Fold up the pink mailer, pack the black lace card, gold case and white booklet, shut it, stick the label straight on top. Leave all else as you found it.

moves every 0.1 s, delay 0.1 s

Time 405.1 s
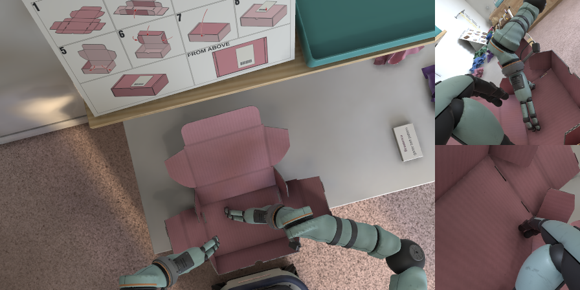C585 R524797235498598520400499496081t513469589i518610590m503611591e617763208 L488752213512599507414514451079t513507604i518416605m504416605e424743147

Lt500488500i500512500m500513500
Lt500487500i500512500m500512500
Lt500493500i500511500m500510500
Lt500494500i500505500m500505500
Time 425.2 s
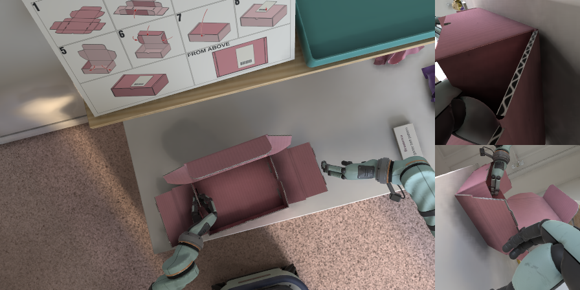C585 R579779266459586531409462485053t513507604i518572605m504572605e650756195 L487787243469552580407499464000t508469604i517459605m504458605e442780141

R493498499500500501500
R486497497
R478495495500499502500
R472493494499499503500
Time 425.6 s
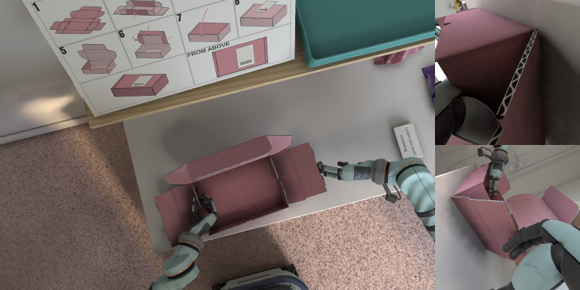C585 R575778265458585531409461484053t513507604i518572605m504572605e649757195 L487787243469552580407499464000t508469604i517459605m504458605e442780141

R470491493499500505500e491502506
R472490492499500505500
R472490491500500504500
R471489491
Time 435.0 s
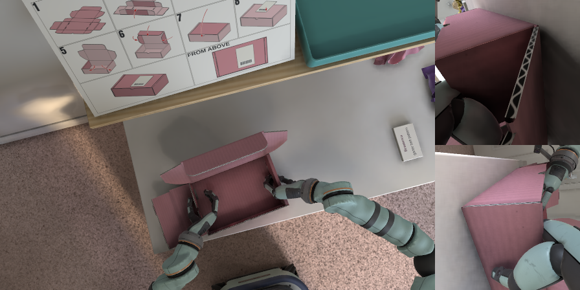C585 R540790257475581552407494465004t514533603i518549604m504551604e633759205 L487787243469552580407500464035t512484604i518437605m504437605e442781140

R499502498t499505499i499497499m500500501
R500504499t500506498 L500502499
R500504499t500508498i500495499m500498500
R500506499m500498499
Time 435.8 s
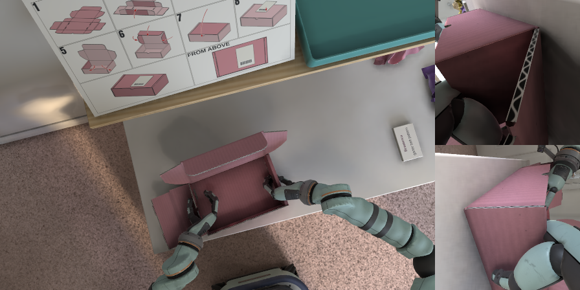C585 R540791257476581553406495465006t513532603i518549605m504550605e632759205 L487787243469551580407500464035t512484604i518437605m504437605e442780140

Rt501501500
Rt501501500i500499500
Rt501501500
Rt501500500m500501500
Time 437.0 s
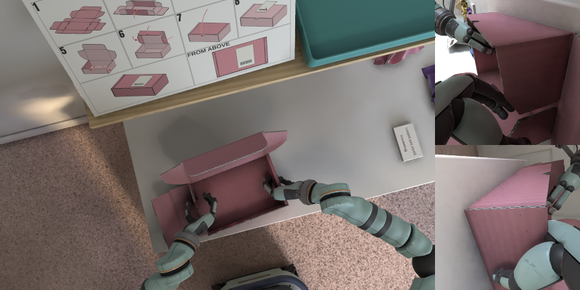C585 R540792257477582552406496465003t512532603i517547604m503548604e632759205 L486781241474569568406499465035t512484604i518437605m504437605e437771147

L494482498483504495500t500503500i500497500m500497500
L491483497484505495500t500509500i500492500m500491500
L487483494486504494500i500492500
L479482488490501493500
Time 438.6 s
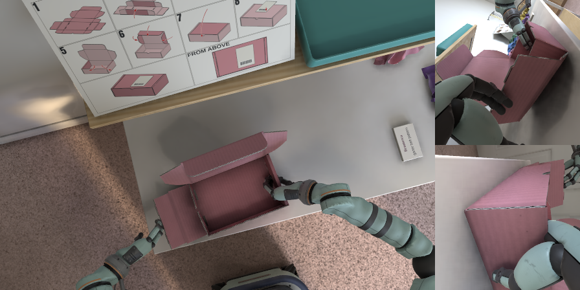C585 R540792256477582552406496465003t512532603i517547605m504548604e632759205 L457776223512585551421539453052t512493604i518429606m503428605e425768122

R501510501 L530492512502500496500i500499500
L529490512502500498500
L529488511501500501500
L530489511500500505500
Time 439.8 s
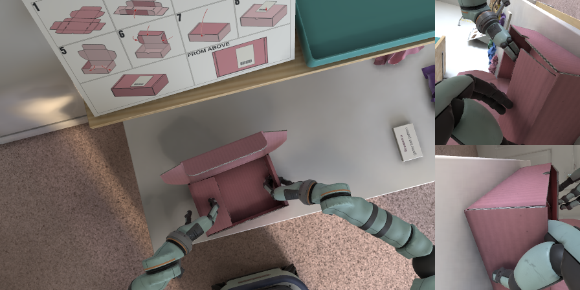C585 R540792256477582552406496465003t512532603i517547605m504548604e632759205 L489776237493584554410518460052t512493604i517430605m503428605e435766148

L501519501502502507500m500505500
L500515501501502505500t500495500i500505500m500505500
L500512501500501505500t500496500i500499500m500505500
L500510502499500504500t500496500m500505500
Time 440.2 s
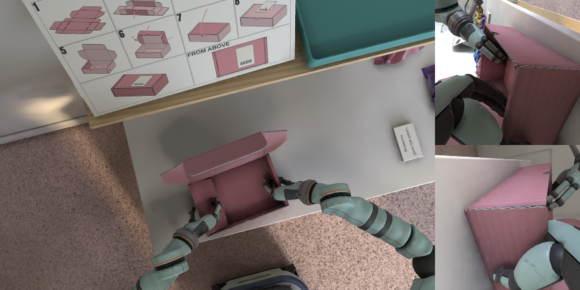C585 R540792256477582552406496465003t512532603i517547605m504548604e632759205 L490783238486581556407509465042t513488604i517433605m504433605e437769148

L500507502499500504500t500496500m500505500
L500505501t500496500m500505500
L499504501499500502500t500501500m500501500
L498503500499499502500t501494499i500505500m500502499
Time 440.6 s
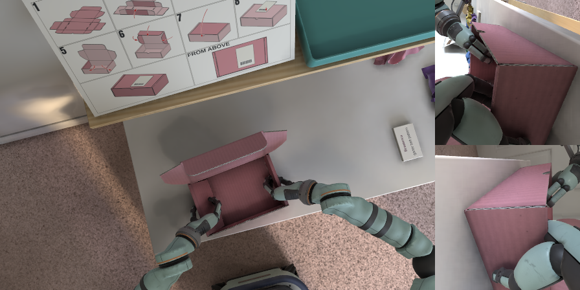C585 R540792256477582552406496465003t512532603i517547605m504548604e632759205 L490787238482581556406503465037t512485604i517431605m503438605e438770149

L498502500499499502500
L498502500
L498501500500500501500t500495499i500505499m500504499
L498501500t500494499i500506499
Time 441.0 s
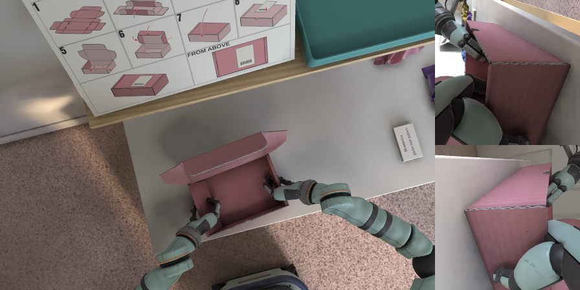C585 R540792256477582552406496465003t512532603i517547605m504548604e632759205 L489788238479581555407501464033t513481604i517433605m503439605e438769149

L498500500t501494499i500506499m500505499
L498500500t501493499i500506499
L498500500500500499500t501493499i500506499m500505499
L498500499501500498500t501492499i500507499m500505499
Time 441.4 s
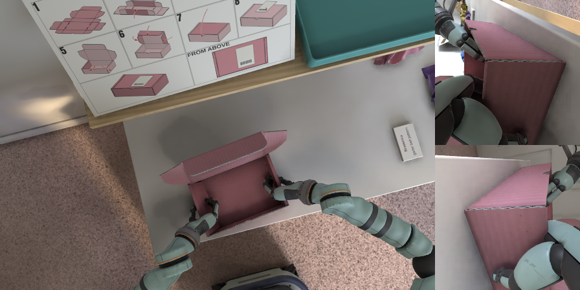C585 R540792256477582552406496465003t512532603i517547605m504548604e632759205 L488788238479581555407500464026t513478603i517437605m503441604e437769148

L497499499501500496500t501492498i500507499m500506499
L497499499501500495500t501491498i500507499m501507499
L497498499502500494500t501491498i500508499m501508498
L497498499503500493500t501490498i500509499m500509498
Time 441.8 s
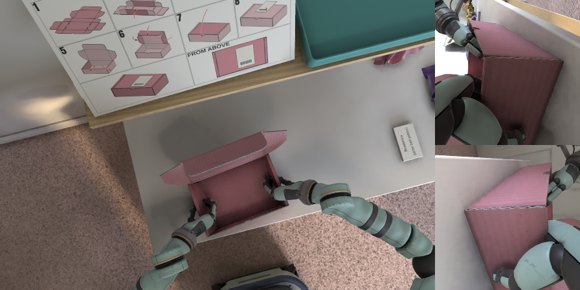C585 R540792256477582552406495465003t512532603i517547605m504548604e632759205 L487788237483581556407506464019t513473603i518440604m503443605e436770146

L496497500503500493500t502489497i499510498m500510497e501508491
L496497499502500494500t502488496i499511497m500512496
L496497499502500494500i499513496
L495497500502499495500t502488496i500514496m500514495
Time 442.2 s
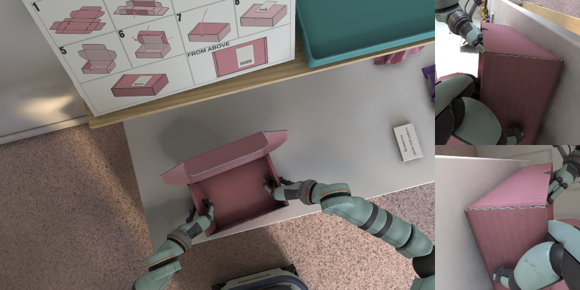C585 R540792256476582552406495465003t512532603i517547605m504549604e632759205 L487788237492580559408516465017t512471603i518440605m504442606e436773142

L495497500502499496500
L496497499502500497500t503488496i499515496m500516494
L496498499501500498500t503487495
L496498500t503486495i499516495m500517493
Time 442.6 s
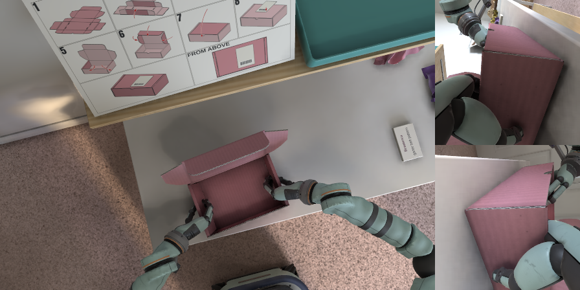C585 R540792256476582552406495465003t512532603i517548605m504549604e632759205 L487787237497579562409523466016t512470602i519440605m503441606e436774140

Li499517495
Lt504485494i499518494m501518492
hold
Lt504484493
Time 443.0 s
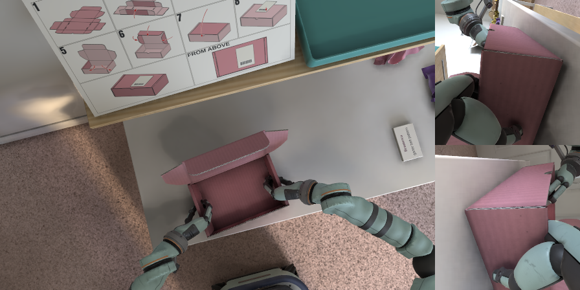C585 R540792256476582552407495465003t512532603i517547605m504549604e632759205 L486787237497579562409523466011t512468602i518444605m503444606e436774140

Lt503482492i499514495m500516493
Lt503482492i499512496m500515494
Lt503481492i499512496
Lt504480490i500513495m500515493
L498498500
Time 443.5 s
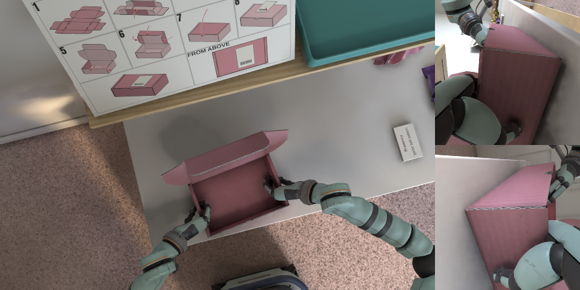C585 R540792256476582552406495465003t512532603i517547605m504549604e632759205 L486787237497579562409523466004t513465602i517449603m504448605e436774140

L498497500t504479489i500514494m500516492
Lt504478488i499515494
L497497499
L497496499t504477487i499516493m502517491
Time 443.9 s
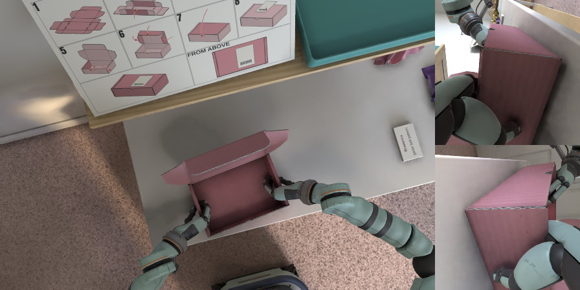C585 R540792256476582552406495465003t512532603i517548605m504549604e632759205 L486787237497579561409523466004t513465602i518450604m503448605e436774140

Lt505476486i499517492m502518490
L496497500
hold
hold
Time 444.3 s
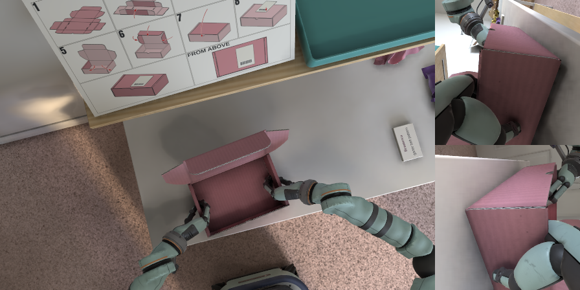C585 R540792256476582552407495465003t512532603i517548605m504549604e632759205 L486786237497579561409523466003t512465602i515449604m500448605e435773140

hold
L497499500500499501500
L498500500500499504500
L500501501499499507500
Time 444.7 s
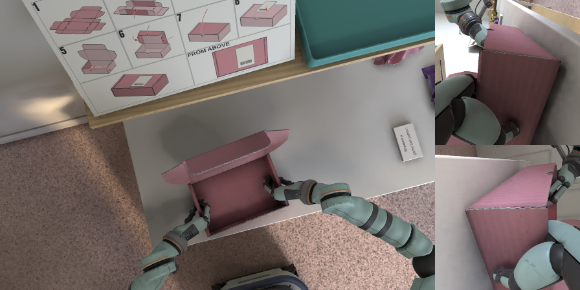C585 R540792256476582552407495465003t512532603i517548605m504549604e632759205 L486787236495580560408521466003t511465602i514449603m500448605e435773140

L502503502497499509500
L504505502497500509500
L504506502497500507500
L504506502498499504500t505473485i503514494
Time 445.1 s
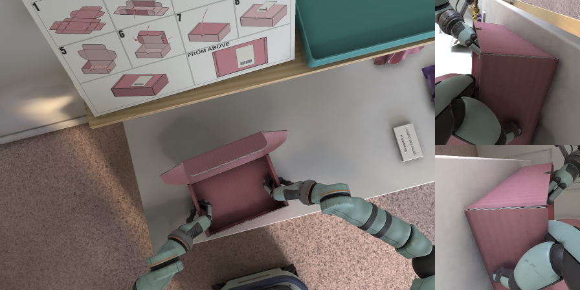C585 R539792256477582552406496465003t512532603i517547605m504548604e632759205 L486789237485581557407508465003t512467602i514451603m500451604e436771144

L503507501499499502500t503478490i502511496m504512494
L503509501499500501500t501492497i500503499m501503499
L503511502t501500500i498500500m499500500
L502512502i499500500m499500500
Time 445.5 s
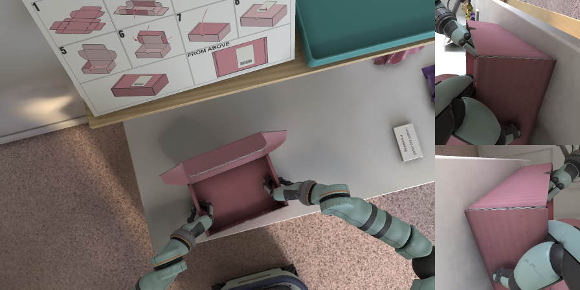C585 R539792256477582553406496466003t512532603i517547605m504548604e632759205 L486790237482581556407504464004t509469602i515452603m502451603e436771145

L501510502i499500500m499500500
L501510502
Lt503502501i501497501m501498501
L500509502t503499500i503495502m503498501
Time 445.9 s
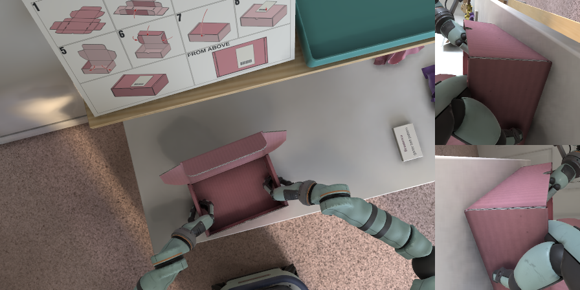C585 R540792256477582553406496466003t512532603i517547605m504548604e632759205 L487791237483582555407505464008t510472603i514452603m500451603e437771145

Lt504493499i503499501m503500501
L500508502t503486496i502505499m502503499
Lt503483494i501508497m501505498
Lt501502501i501498501m500501501
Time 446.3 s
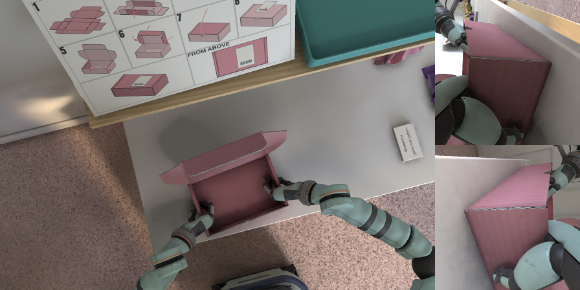C585 R540792256477582553406496466003t512532603i517547605m504548604e632759205 L487791237483582554407504464007t512471604i517451604m503451604e437771146

R502509502 Lt501501501i500495502m500497502
R502508502 L501507502t503487495i500504499m500502499
R501507501502499501500 L500506502t505471486i499515493m500508496
R501506501501500501500 L500504502501500501500t506462478i499522489m501512494
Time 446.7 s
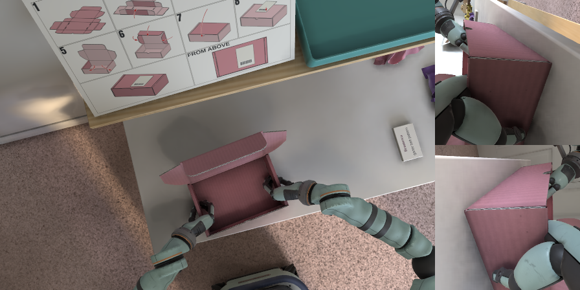C585 R540792256477582552406496465003t512532603i517547605m504548604e632759205 L487791237483582554407504464007t512471604i518452604m503452604e437771146

R500504501 L501503502t506465479
R500502501 L501500501501501500500t506464479
R500499500501500500500 L502498500
R500496498 L502495498
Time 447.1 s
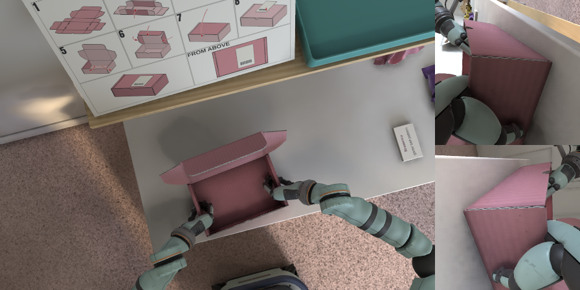C585 R540791256478582552406496466003t512532603i517547605m504548604e632759205 L487791237483583554407504464003t513469604i517454603m505453604e436771146

R502494491501501501500 L504493492501502500500i500519490m499510494
R504493484501502501500 L507492485501504500500
R506494477501504501500 L509493478501506500500
R508496473500505500500 L510495476501507500500
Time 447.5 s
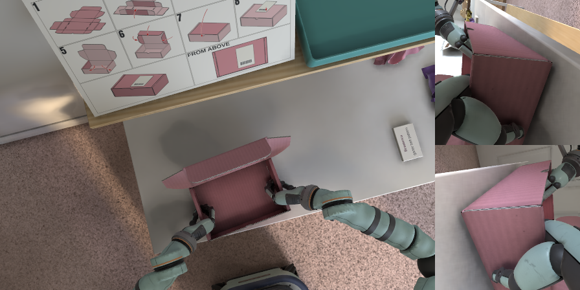C585 R541789252479582553405496468003t512532603i517547605m504548604e635758204 L488789233484582555405504468003t512469604i516454603m503453604e435770144

R508498472500505500500 L508497481500506499500
R508499475500504500500 L506498487500505499500e499503495
R506499481499503500500 L504499493
R503499487499502500500 L503499497
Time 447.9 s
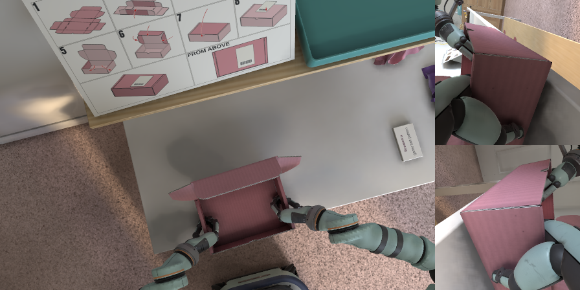C585 R545789242482582555403496475003t512532603i517547605m504548604e642758200 L491788226488582556403503475003t512469604i516454603m503453604e432769140

R501499493 L502499498500501499500
L501499499
hold
hold
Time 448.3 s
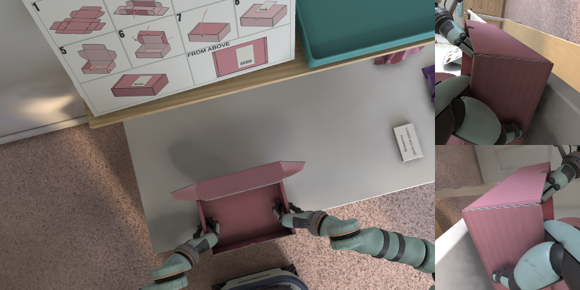C585 R546788239483582555403496476003t512532603i517547605m504548604e644758199 L491788226489582556403504475003t512469604i516454603m503453604e432770140

hold
Le492486504
R500499498 L502499499e484470506
Le484465507
Le487465508
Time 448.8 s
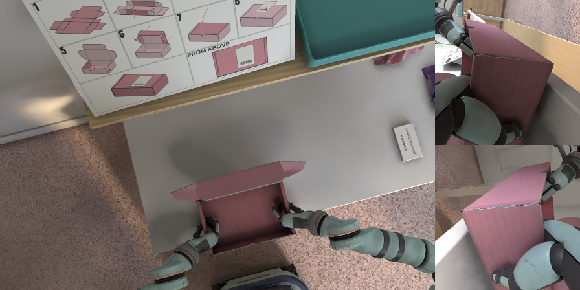C585 R546789239483582555403496476003t512532603i517547605m504548604e644758199 L491788226489582556403504475003t512469604i516454603m503453604e428763141

Le490468508
R499499499
L501498499e499493503
hold
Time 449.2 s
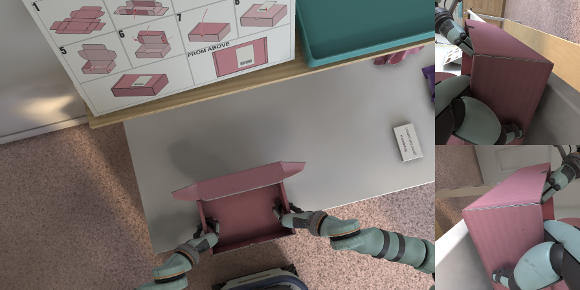C585 R546789239483582555403496476003t512532603i517547605m504548604e644758199 L491788226489582556403504475003t512469604i516454603m503453604e424751143

hold
hold
B504502496
B515507487
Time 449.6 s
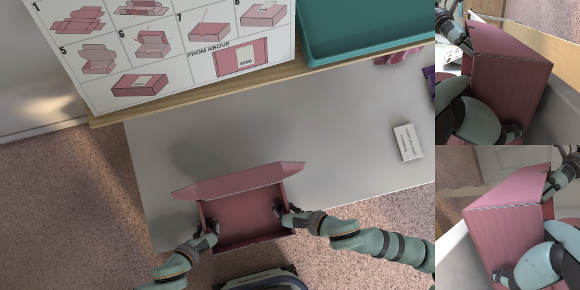C585 R546789239483582555403496476003t512532603i517547605m504548604e644758199 L491788226489582556403504475003t512469604i516454603m503453604e424749144

B528512476
B539516466
L499502503 B548520458
B554522453
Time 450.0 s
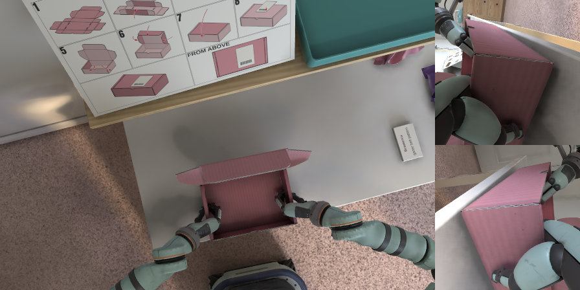C585 R548789249487582556402496483003t512532603i517547605m504548604e643759202 L493788239493582557402504482003t512469604i516454603m503453604e420750162

Lt506465479m501509496 B555522453
B552521455
B546519459
B536515467
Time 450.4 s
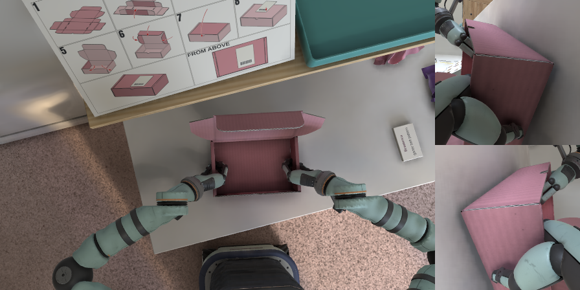C585 R554789270495582557400496497003t512532603i517547605m504548604e642758209 L498789268501582557400504496003t512469604i516454603m503453604e415750201

B525511478
B512506490
hold
hold
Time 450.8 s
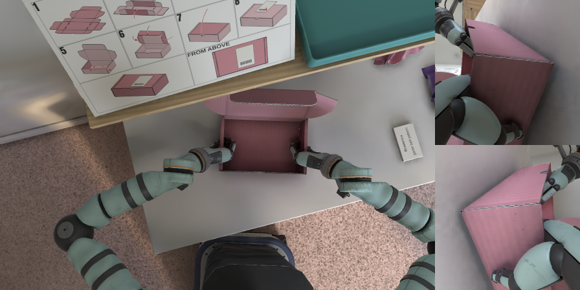C585 R559789280499582557400496504003t512532603i517547605m504548604e642758212 L502789282505582557400504504003t512469604i516454603m503453604e415749221

hold
hold
hold
hold
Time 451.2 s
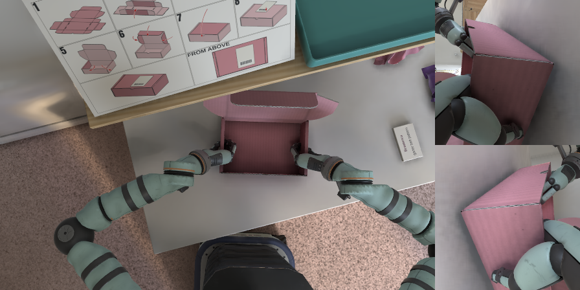C585 R559789278499582557400496504003t512532603i517547605m504548604e641758212 L503788281505582557400504504003t512469604i516454603m503453604e415750221

hold
R499500498 L501499498
R499503499 L501503498
R499506499 L501505499
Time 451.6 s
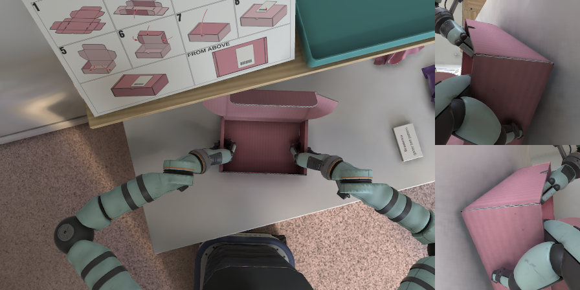C585 R559789279499582557400496504003t512532603i517547605m504548604e641759212 L502789281505582557400504504003t512469604i516454603m503453604e415750221

R499508499 L501506499
R499507499 L501504499
R500507498 L502501499
L502501499
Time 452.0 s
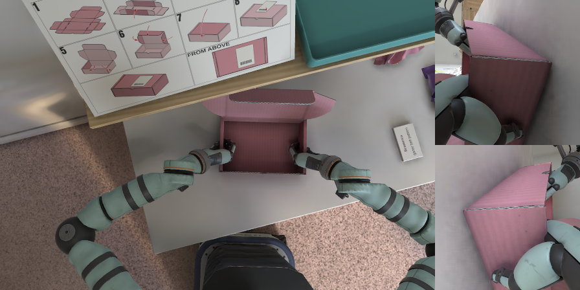C585 R558791279499582557400496504003t512532603i517547604m504548604e641760212 L502791281505582556400504503003t512469604i516454603m503453604e415751220

R500506499501500500500
hold
hold
R500505500t504527487i500483491m500492496 Lt503472486i500515492m501507496
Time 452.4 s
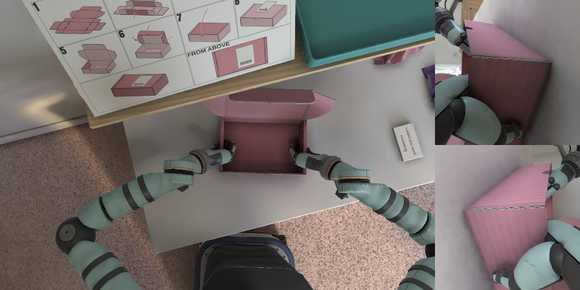C585 R559792279499583556400496505003t512532603i517547604m504548604e641760212 L502791281505583556400504503003t512469604i516454603m503453604e415751221

R500504499t501510497i500494498m500497499 L501499500t501490497i500505498m500503499
R500502499t500499500i500501500m500501500 L501498499t500501500i499500500m500499500
R500499499 L501497498t500501500i497499500
R500493498t500499499i500502500m500502500 L500492497t500501500i499498500m500498500
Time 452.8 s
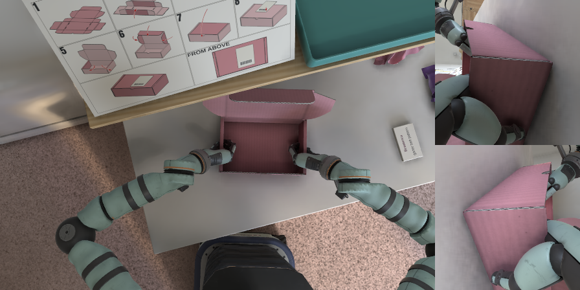C585 R558792278499583556400496505006t511529604i517548605m504549604e641760212 L502791281505583556400504503006t512472604i517453604m503452604e415751221

R500485497t500499500i500502500m500503500 L500485497t500501499i499497500m500497500
R501472495t500494500i500506500m500506500 L499472495t500506499i499493500m500494500
R501462494t501495500m500504500 L498462494t500513499i500485501m500488500
R500459494499501501500t501491500i501510500m500509500 L496460495499499499500t500514501i501483502m500486501
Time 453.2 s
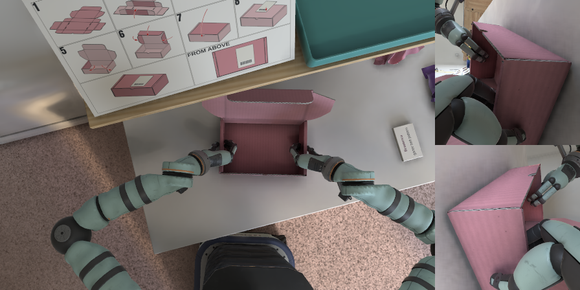C585 R559783277499582557400496505014t512526604i517552605m504553604e642756213 L502782279505582557400504504014t512475604i516448604m503448604e414747221

R497462495497503502500t501488501i501513501m500513501 L494462497497498497500t500510501i501488501
R491473497494505505500t500484501i501517501m500517501 L493473501494496493500i501496501
R486484498492507507500t500484500i500515500m500515500 L491483505491495491500i501500500
R483493499490509508500t500489500m500509500 L490491506489494489500m501499500
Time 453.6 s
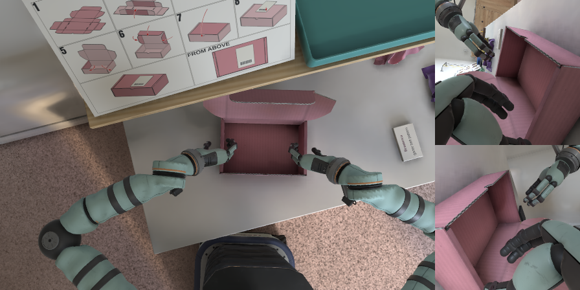C585 R556770276498586552401491511042t512513605i518567606m504568605e643747217 L500769279509585552401511499039t512487605i517434605m503436605e411738220

R481498499488511509500 L489495507488493488500
R480499499488511510500 L489496507488492488500
R481499499489510510500 L489496507489492488500
R481499499489510509500 L489497507489493488500
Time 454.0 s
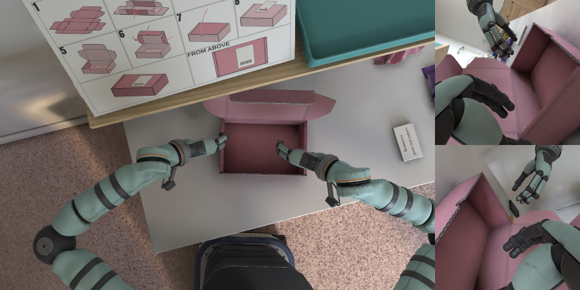C585 R548769275493593536406481529057t512504605i517574605m504574605e637749222 L495767282520591537405528484039t512487605i518435605m504435605e408737217

R481501499489510508500 L490497507489493488500
R481509501490508504500 L490497507488493488500
R480518502492506499500 L489497506488492488500
R479529503494503494500 L489497507489492488500
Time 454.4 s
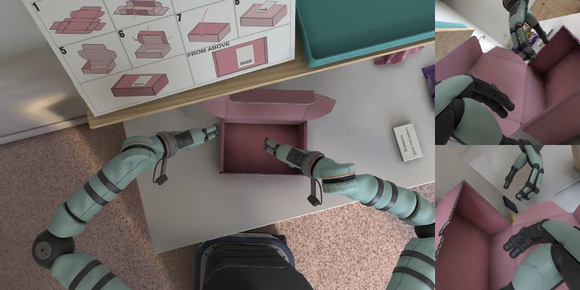C585 R539772275489597522413480545057t512504605i517574605m504574605e631751227 L491766285534591524414540468039t512487605i518435605m504435605e407739215

R480536503495500490500 L489497507489493488500
R484535503496499489500 L489497506489493488500
R488529502498499492500e478512506 L489497506488492488500
R494520501500499496500e487512501 L490498507488493488500
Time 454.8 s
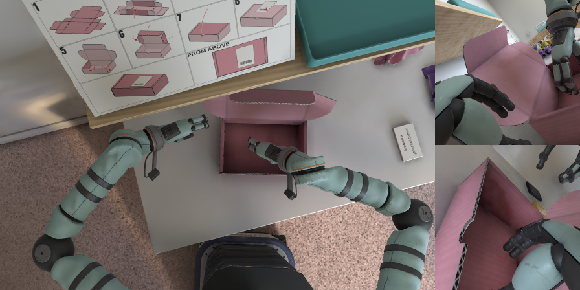C585 R531788277503599515412496547057t512504605i517574605m504574605e619755233 L486765288549586513428548451039t512487605i518435605m504435605e406742212

R499513499e494509498 L492500509489493488500
R501508499500500500500 L495506512490493487500
R501505499 L497510515492494486500
L501517519493494485500e519537507
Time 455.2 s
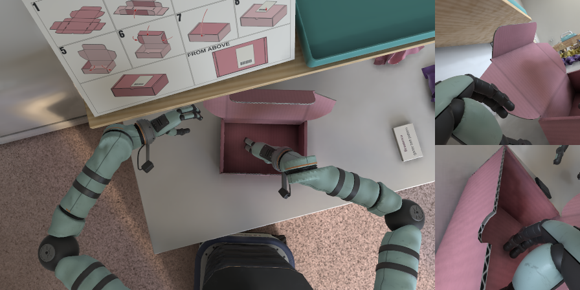C585 R530793277505599515411498546057t511504604i517574605m504574605e616759232 L483767293565576505444552436039t512487605i518435605m504435605e407747212

R502505500t502501500 L505520521494495485500e524540508
Rt503501500i501500500 L512516517495496489500e525533509
L518510511497497493500e522525507
Rt503502501 L520503501499498496500
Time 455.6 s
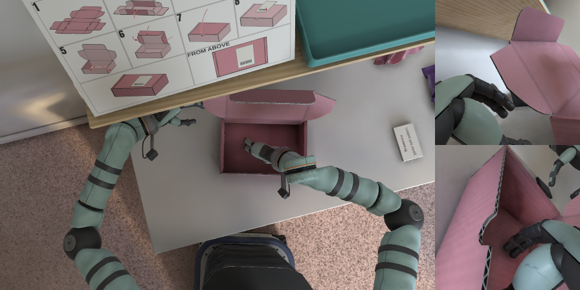C585 R529793277506599515411498546058t511503604i518574605m504574605e615759233 L486774301578562503459555428039t512487605i518435605m504435605e416762215

Rt503502501 L518497490
Rt504502501i500500501 L512493481
L507490477501500502500
L507485478503502506500
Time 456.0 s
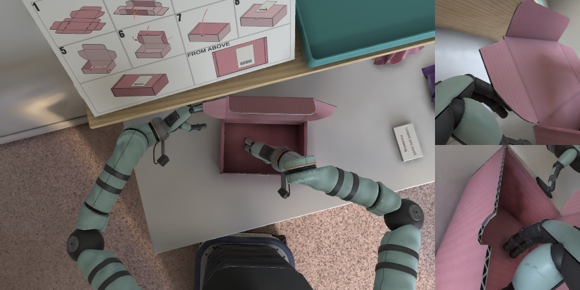C585 R529793277506599515411498546058t511504604i518574605m504574605e615759233 L492773296579561504461556427039t512487605i517435605m504435605e417765213

L510481482506503509500
Ri500501500 L515478490508503511500i501500500
Rt505503500 L518478498510504513500
L521484506511504513500i501501500
